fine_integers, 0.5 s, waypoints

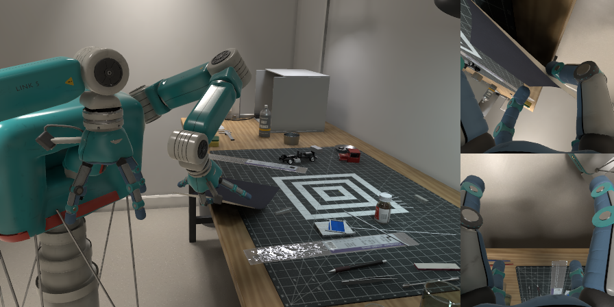R 439 -174 953, 0 0 -100, 0 100 0, 126, tips 0 -73 123, 72 0 123, 0 72 123, -72 0 123. L 392 189 829, -14 64 -76, 16 -74 -65, 30, tips 0 22 123, 96 0 108, 0 -22 123, -94 0 111. Camera 923 -551 1228, -52 80 -31, 83 55 3
43917,-17396,95280,27,-31392,6,12610,0,-7255,12322,7236,0,12329,0,7237,12328,-7237,0,12328,39221,18894,82913,-24163,-2580,936,2995,0,2184,12292,9623,0,10824,0,-2151,12301,-9373,0,11077

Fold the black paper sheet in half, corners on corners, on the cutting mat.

43909,-17388,95299,27,-31408,8,12610,0,-7253,12323,7235,0,12329,0,7235,12329,-7235,0,12329,39285,18795,83639,-24243,-2611,937,1395,0,1419,12295,9629,0,10816,0,-1225,12314,-9608,0,10841
